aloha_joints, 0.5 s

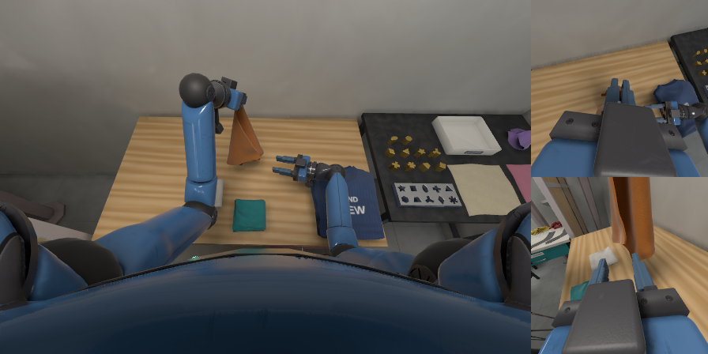R joints 7 4 80 81 -79 -95, 514 -47 1032, 29 94 -17, 96 -29 0, 44. L joints -9 24 120 13 -98 -10, 618 79 1269, 65 -33 -68, -45 -89 0, 7. Torso joints 836. Base. Head 0 63. Camera 94 0 1742, 46 0 -89, 0 -100 0
[-0.158, 0.421, 2.101, 0.228, -1.719, -0.180, 0.08, 0.114, 0.063, 1.402, 1.419, -1.375, -1.649, 0.47, 0.836, 0.000, 0.000, 0.000, 0.001, 1.098]

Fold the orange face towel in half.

[-0.130, 0.434, 2.078, 0.293, -1.726, -0.234, 0.08, 0.098, 0.090, 1.376, 1.410, -1.393, -1.651, 0.44, 0.836, 0.000, 0.000, 0.000, 0.002, 1.098]
